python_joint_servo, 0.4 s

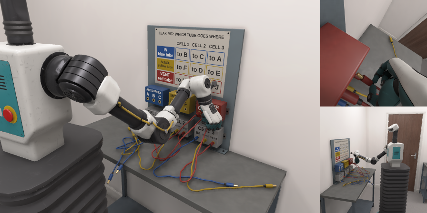R joints 39 16 74 -6 -108 97, 545 -411 153, 23 29 -93, -24 -91 -34, 0, tips 18 36 106, 19 55 108, 6 45 64, -11 43 56, -22 42 51. Torso joints 442. Base. Camera -452 -601 636, 86 37 -36, 40 -91 1
arm.servo_j([0.687, 0.286, 1.284, -0.099, -1.890, 1.694])
arm.gripper.move(0.000)
arm.move_thumb(0.018, 0.036, 0.106)
arm.move_index(0.019, 0.055, 0.108)
arm.move_middle(0.006, 0.045, 0.064)
arm.move_ring(-0.011, 0.043, 0.056)
arm.move_little(-0.022, 0.042, 0.051)
torso.move(0.442)
base.move(0.000, 0.000, 0.000)

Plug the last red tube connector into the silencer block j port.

arm.servo_j([0.710, 0.289, 1.251, -0.100, -1.879, 1.692])
arm.move_thumb(0.018, 0.039, 0.105)
arm.move_index(0.019, 0.051, 0.105)
arm.move_middle(0.006, 0.045, 0.063)
arm.move_little(-0.021, 0.041, 0.051)
